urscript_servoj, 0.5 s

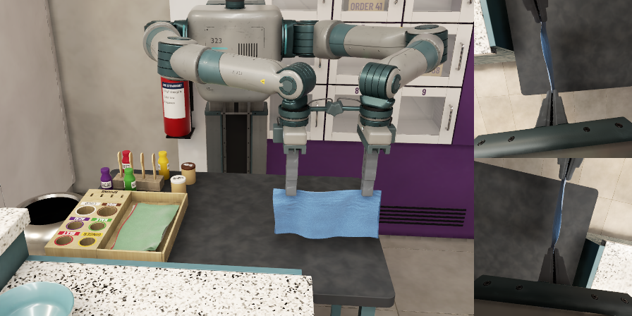R joints 95 -10 -94 49 97 -89 -30, 689 144 182, 0 0 -100, 100 -2 0, 2. L joints 99 42 -100 82 -83 87 -52, 693 319 184, 0 0 -100, -100 2 0, 2. Torso joints 716. Base. Camera 1724 41 731, -91 -2 -41, -2 100 -1
servoj([1.6600, -0.1779, -1.6491, 0.8597, 1.7002, -1.5548, -0.5181]) # right
rq_move(251) # right
servoj([1.7277, 0.7374, -1.7409, 1.4334, -1.4510, 1.5195, -0.9107]) # left
rq_move(251) # left
set_torso([0.716])
set_base([0.000, 0.000, 0.0000])

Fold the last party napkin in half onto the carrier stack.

servoj([1.6679, -0.0714, -1.6215, 0.9633, 1.7064, -1.6050, -0.7904]) # right
rq_move(255) # right
servoj([1.7734, 0.7279, -1.7635, 1.6132, -1.3962, 1.5125, -0.4570]) # left
rq_move(255) # left
